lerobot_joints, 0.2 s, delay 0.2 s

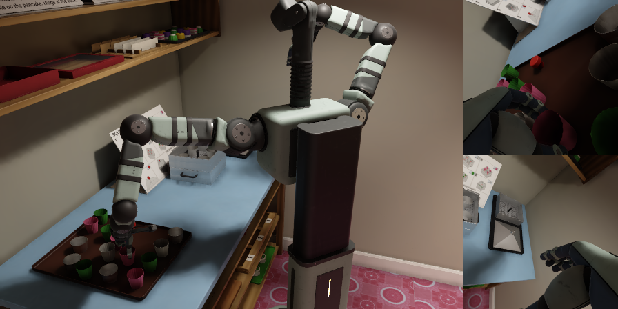R joints 170 39 64 107 83 -32 -27, 401 -201 518, -1 0 -100, 100 0 -1, 81, tips 13 -10 103, 18 89 104, 3 90 105, -11 90 102. L joints 149 71 -91 96 -70 -4 -78, 136 577 58, 0 1 -100, -100 -1 0, 42, tips 13 -11 105, 20 -65 105, 5 -66 105, -9 -34 53. Torso joints 776. Base. Camera -957 675 863, 84 -36 -42, -41 -91 -3
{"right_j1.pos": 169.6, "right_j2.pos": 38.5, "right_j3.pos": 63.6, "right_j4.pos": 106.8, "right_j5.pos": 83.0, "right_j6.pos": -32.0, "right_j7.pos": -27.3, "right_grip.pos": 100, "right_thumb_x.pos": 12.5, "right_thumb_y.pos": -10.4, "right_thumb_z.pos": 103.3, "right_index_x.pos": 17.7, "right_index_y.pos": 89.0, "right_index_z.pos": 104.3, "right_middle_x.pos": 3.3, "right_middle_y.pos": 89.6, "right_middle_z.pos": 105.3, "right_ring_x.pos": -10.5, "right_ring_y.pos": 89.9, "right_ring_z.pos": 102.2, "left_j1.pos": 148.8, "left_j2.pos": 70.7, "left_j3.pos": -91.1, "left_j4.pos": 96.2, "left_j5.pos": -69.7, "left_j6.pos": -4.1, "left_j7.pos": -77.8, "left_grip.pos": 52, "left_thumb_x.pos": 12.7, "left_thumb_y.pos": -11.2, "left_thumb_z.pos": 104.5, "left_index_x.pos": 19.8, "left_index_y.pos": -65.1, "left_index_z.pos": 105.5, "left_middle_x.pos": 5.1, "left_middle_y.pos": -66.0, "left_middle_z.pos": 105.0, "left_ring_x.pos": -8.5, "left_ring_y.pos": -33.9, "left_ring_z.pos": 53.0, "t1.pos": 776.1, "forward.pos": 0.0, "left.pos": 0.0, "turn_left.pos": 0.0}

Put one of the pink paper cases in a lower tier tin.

{"right_j1.pos": 169.6, "right_j2.pos": 38.5, "right_j3.pos": 63.5, "right_j4.pos": 106.8, "right_j5.pos": 83.0, "right_j6.pos": -32.0, "right_j7.pos": -27.4, "right_grip.pos": 100, "right_thumb_x.pos": 12.5, "right_thumb_y.pos": -10.3, "right_thumb_z.pos": 103.3, "right_index_x.pos": 17.8, "right_index_y.pos": 89.0, "right_index_z.pos": 104.3, "right_middle_x.pos": 3.3, "right_middle_y.pos": 89.6, "right_middle_z.pos": 105.3, "right_ring_x.pos": -10.6, "right_ring_y.pos": 89.9, "right_ring_z.pos": 102.2, "left_j1.pos": 146.3, "left_j2.pos": 57.3, "left_j3.pos": -91.8, "left_j4.pos": 108.9, "left_j5.pos": -72.7, "left_j6.pos": -4.3, "left_j7.pos": -77.0, "left_grip.pos": 34, "left_thumb_x.pos": 12.6, "left_thumb_y.pos": -13.8, "left_thumb_z.pos": 104.5, "left_index_x.pos": 19.8, "left_index_y.pos": -62.0, "left_index_z.pos": 105.5, "left_middle_x.pos": 5.1, "left_middle_y.pos": -63.9, "left_middle_z.pos": 104.9, "left_ring_x.pos": -8.5, "left_ring_y.pos": -34.9, "left_ring_z.pos": 49.7, "t1.pos": 776.0, "forward.pos": 0.0, "left.pos": 0.0, "turn_left.pos": 0.0}
